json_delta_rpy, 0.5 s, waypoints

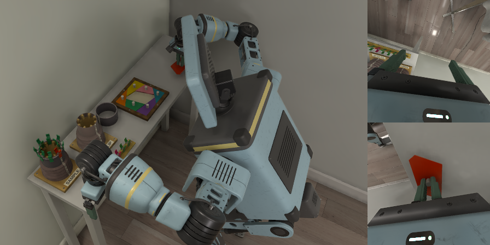R 476 -413 59, 1 0 -100, 99 -13 1, 12. L 370 470 282, 0 0 -100, 0 100 0, 110. Base. Camera 5 883 1267, 20 -61 -77, -93 -37 5

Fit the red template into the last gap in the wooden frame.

{"right": {"position": {"x": 34.3, "y": 88.2, "z": 11.1}, "rotation": {"roll": -0.1, "pitch": 0.2, "yaw": 38.5}, "grip": 0.00}, "left": {"position": {"x": 0.1, "y": 0.1, "z": -0.1}}, "base": {"forward": -0.1, "left": -0.2, "turn_left": 0.0}}
